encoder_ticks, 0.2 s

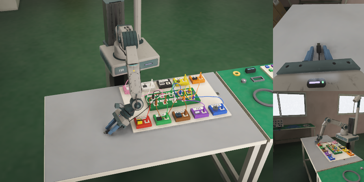R joints 15 63 3 98 -92 51 -24, 561 -286 18, 5 -78 -62, -100 -6 0, 32. Torso joints 587. Base. Camera 1728 -586 1241, -73 29 -62, 38 93 0
2220,2765,2083,3168,997,2630,1773,32,587,0,0,2048

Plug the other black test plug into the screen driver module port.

2220,2765,2082,3168,994,2629,1776,32,587,0,0,2048
